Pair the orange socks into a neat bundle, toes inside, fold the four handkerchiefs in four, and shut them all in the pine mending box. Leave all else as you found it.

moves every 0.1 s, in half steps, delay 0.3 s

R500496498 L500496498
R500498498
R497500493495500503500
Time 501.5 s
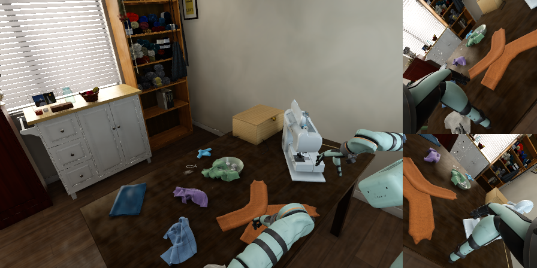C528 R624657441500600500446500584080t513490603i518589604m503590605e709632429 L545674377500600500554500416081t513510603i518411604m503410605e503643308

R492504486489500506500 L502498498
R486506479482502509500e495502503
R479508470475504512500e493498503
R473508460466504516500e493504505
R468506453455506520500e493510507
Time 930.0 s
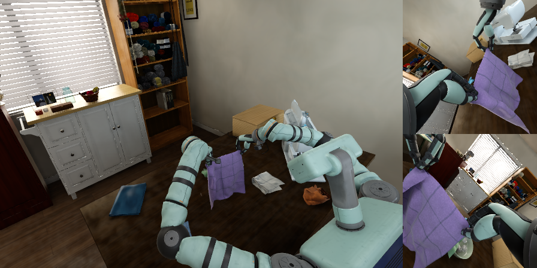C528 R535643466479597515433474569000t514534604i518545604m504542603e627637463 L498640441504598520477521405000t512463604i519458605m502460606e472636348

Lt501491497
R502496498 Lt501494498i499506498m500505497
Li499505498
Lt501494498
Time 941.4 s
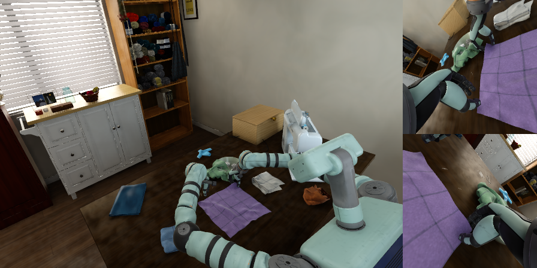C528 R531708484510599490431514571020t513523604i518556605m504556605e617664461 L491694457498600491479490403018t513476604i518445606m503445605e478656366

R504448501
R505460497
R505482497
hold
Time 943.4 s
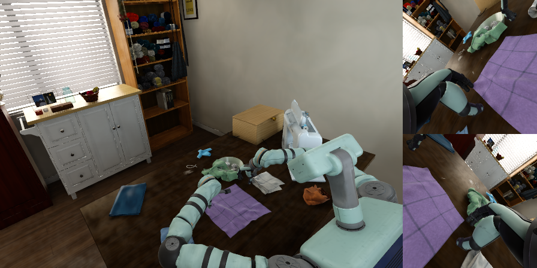C528 R542694474500600500432500573040t513513604i518566605m504566605e632659465 L493694439500600500533500405040t513487604i518434606m503434605e471650348

hold
hold
hold
R501506482500504500500 L513506494500494500500
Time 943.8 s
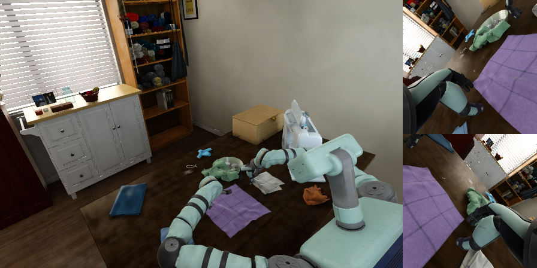C528 R543694473500600500432500574040t513513604i518566605m504566605e633659465 L493694438500600500535500406040t513487604i518434606m503434605e470650347

R503516466500508500500 L524516490500490500500
R504524460500510500500 L529524489500488500500
R503528462500510500500 L527530489500484500500
R504534468500510500500 L522534492500486500500
R503538476500508500500 L517538495500490500500
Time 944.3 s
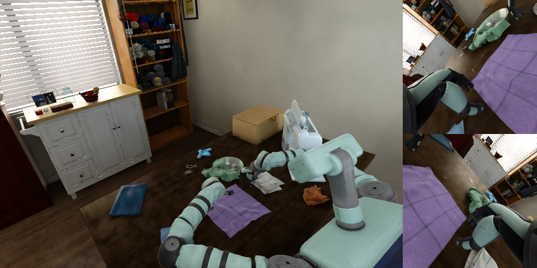C528 R543696470500600500435500576040t513513604i518566605m504566605e632659465 L495696437500600500539500408040t513487604i518434606m503434605e471650348

R503538484500506500500 L513538496500494500500
R502534490 L509534498500496500500
R501520494 L505518497
hold
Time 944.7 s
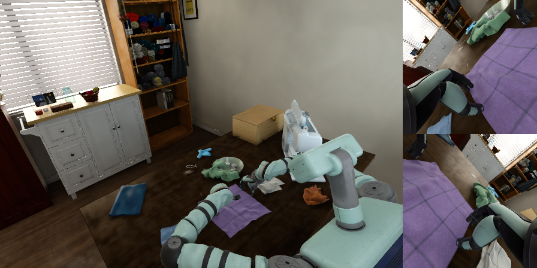C528 R543704463500600500440500580040t513513604i518566605m504566605e630663464 L500704436500600500548500412040t513487604i518434606m503434605e471654351

L500498498
hold
hold
hold
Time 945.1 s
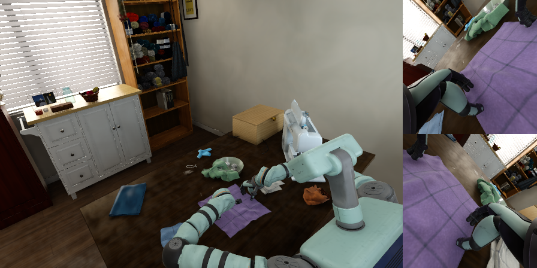C528 R543709462500600500442500581040t513513604i518566605m504566605e629666464 L501709435500600500550500413040t513487604i518434606m503434605e472657352

hold
L500496500
hold
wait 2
R502498498 L502498498
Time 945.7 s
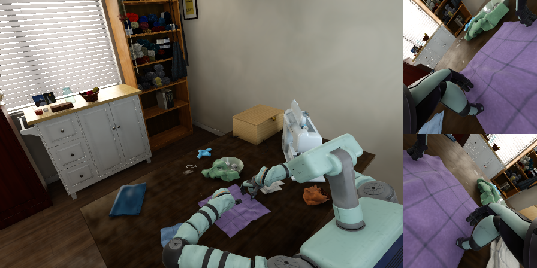C528 R543709462500600500441500581040t513513604i518566605m504566605e630666464 L500709436500600500549500413040t513487604i518434606m503434605e472657352

R502500498
R502502498 L502500498
R500502498
R500502498
R502504498 L502498498
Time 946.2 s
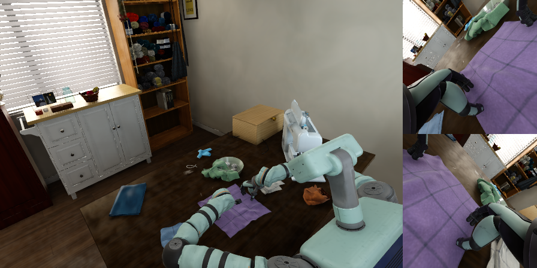C528 R543710462500600500441500581040t513513604i518566605m504566605e630666464 L500709436500600500549500413040t513487604i518434606m503434605e472657352

R502504498 L502500498
R502502498
R502504498
hold
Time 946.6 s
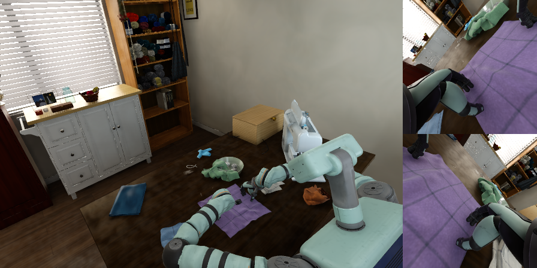C528 R543711462500600500441500581040t513513604i518566605m504566605e630667464 L501710436500600500549500413040t513487604i518434606m503434605e472658352

hold
L500498500
L500500500
hold
hold
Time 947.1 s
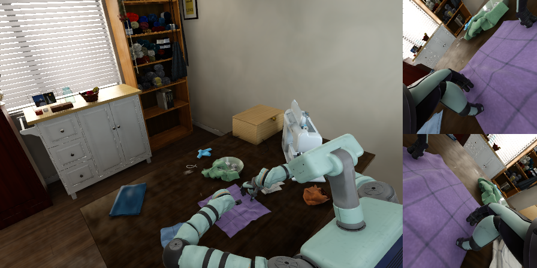C528 R543711462500600500441499581040t513513604i518566605m504566605e630667464 L501710435500600500549500413040t513487604i518434606m503434605e472658352

Rt500500501 L502498500
hold
L502498498
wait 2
Rm499500501
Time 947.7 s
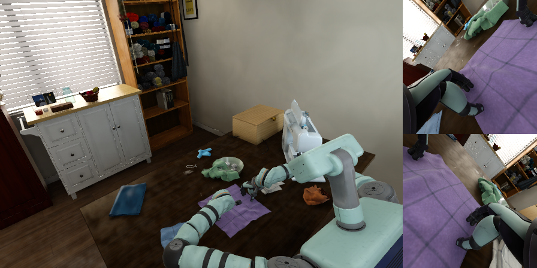C528 R543711462500600500442500581040t513513605i518566605m504566605e630667464 L501711436500600500549500413040t513487604i518434606m503434605e472658352

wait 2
R502504498m500501500 L502498500
Rt501500499 L502500500
hold
R502502498
R502502498 L500500498
hold
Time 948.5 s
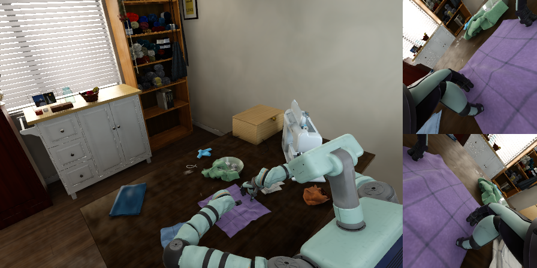C528 R543711462500600500441500581040t512513605i518566605m503566605e629667464 L501711436500600500549500413040t513487604i518434606m503434605e472659352

Rm500501501 Li500500499
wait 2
Rt500500501
Rt500503500i500497500m500498500 Lt500497500i500502500m500502500
Rt500505500i500495500m500495500 L502500500t500495500i500504500m500505500
R502504500
Rt500504500i500495500m500495500 Lt500496500i500504500m500505500
Rt500504500i500496500m500495500 L500502500t500496500i500504500m500505500
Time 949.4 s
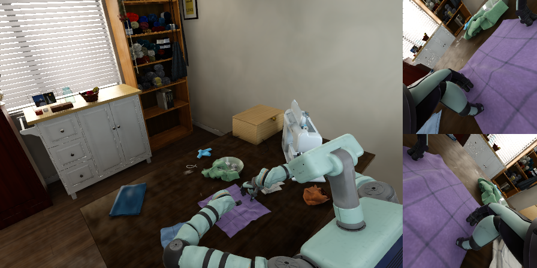C528 R543711462500600501441499581038t513514604i518564605m503565605e630667464 L501711435500600500549501413038t513486604i518435605m503435605e472659352

Rt500504500i500496500
Rt500504500i500496500m500495500 Lt500496500i500503500m500505500
Rt500505500i500496500m500496500 L500500498t500496500i500503500m500504500
Ri500496500m500496500 Lt500496500m500504500
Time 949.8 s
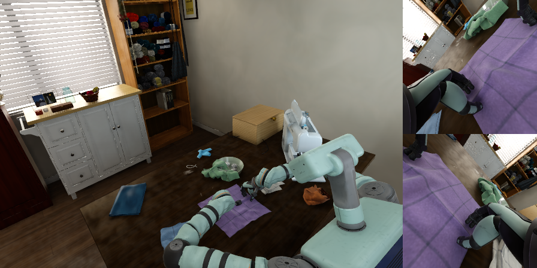C528 R543711462500600500442500581030t513516604i518559605m503559605e630667464 L501711436500600500549500413029t513483604i518440605m503442605e472659352

Rt500505500i500496500m500495500 Lt500495500i500503501m500505500
Rt500505500i500496500 Li500503501
Rt500506500i500495500m500495500 Lt500495500i500504500m500505500
Rt500506500i500495500m500495500 L500502500t500495500i500506500m500505500
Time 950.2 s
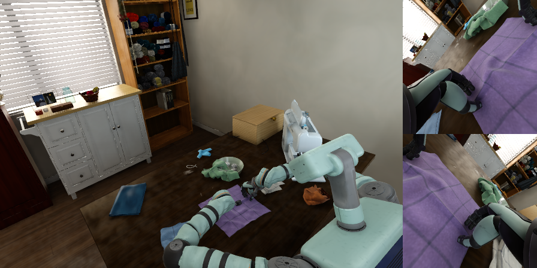C528 R543711462500600500442500581023t513519605i518554605m503554605e630667464 L501711435500600500549500413023t513480605i518444605m503446605e472659352

Rt500506500i500495500m500495500 Lt500495500i500506500m500505500
Rt500507500i500495500m500495500 Lt500495500i500505500m500505500
Rt500507500i500495500m500495500 Lt500495500i500506500m500505500
R500504500t501507500i500495500m500495500 L502500500t500495500i500506500m500505500
